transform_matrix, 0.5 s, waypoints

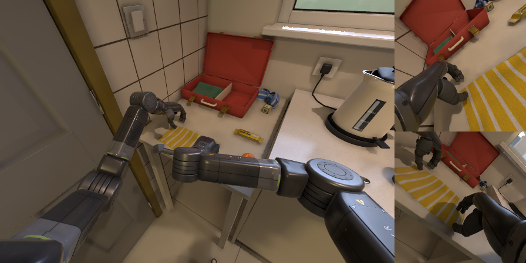R 492 94 862, 28 -2 -96, 94 -18 28, 35, tips 15 22 124, 24 72 125, 6 72 125, -10 40 67, -21 39 60. L 659 246 859, 13 -8 -99, -90 40 -15, 35, tips 15 -22 124, 24 -72 125, 6 -72 125, -9 -40 66, -22 -39 60. Base. Head 13 38. Camera 119 21 1337, 71 18 -68, 23 -97 -2
right matrix: 0.182 0.943 0.277 0.492 0.983 -0.182 -0.025 0.094 0.027 0.277 -0.960 0.862; gripper: 0.035; thumb: 0.015 0.022 0.124; index: 0.024 0.072 0.125; middle: 0.006 0.072 0.125; ring: -0.010 0.040 0.067; little: -0.021 0.039 0.060
left matrix: -0.408 -0.904 0.130 0.659 -0.913 0.401 -0.079 0.246 0.019 -0.151 -0.988 0.859; gripper: 0.035; thumb: 0.015 -0.022 0.124; index: 0.024 -0.072 0.125; middle: 0.006 -0.072 0.125; ring: -0.009 -0.040 0.066; little: -0.022 -0.039 0.060
base: 0.000 0.000 0.000
head: 0.229 0.663

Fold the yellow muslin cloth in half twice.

right matrix: 0.182 0.943 0.277 0.495 0.983 -0.183 -0.025 0.093 0.027 0.277 -0.960 0.861; middle: 0.006 0.071 0.125
left matrix: -0.408 -0.904 0.131 0.659 -0.913 0.400 -0.081 0.246 0.021 -0.153 -0.988 0.859; gripper: 0.034; thumb: 0.016 -0.023 0.125; index: 0.023 -0.072 0.125; middle: 0.006 -0.071 0.125; ring: -0.009 -0.040 0.067; little: -0.021 -0.039 0.060
head: 0.228 0.666
